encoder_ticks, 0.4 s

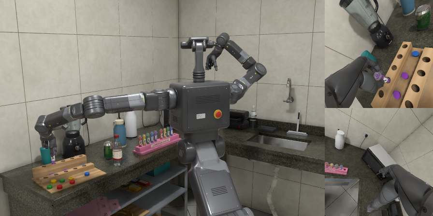R joints 126 63 -72 102 -88 106 -142, 390 -327 540, 0 0 -100, 100 0 0, 96, tips 15 -12 123, 21 106 124, 4 106 125, -13 107 122, -28 104 102. L joints 92 91 -120 46 149 -56 -78, 305 744 121, 0 0 -100, -98 19 0, 13, tips 15 -33 124, 24 -62 125, 6 -61 125, -9 -40 63, -21 -39 57. Torso joints 329. Base. Camera -1383 804 681, 90 -39 -19, -40 -92 -1
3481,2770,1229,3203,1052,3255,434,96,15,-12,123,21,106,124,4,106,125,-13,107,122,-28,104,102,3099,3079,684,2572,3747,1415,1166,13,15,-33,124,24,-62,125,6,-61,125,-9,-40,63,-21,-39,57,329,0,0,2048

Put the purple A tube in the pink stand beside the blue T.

3481,2771,1229,3203,1052,3255,434,96,15,-12,123,21,106,124,4,106,125,-13,107,122,-28,104,102,3147,3122,786,2623,3577,1365,1268,1,16,-45,120,23,-55,124,6,-55,123,-10,-40,60,-20,-39,54,329,0,0,2048
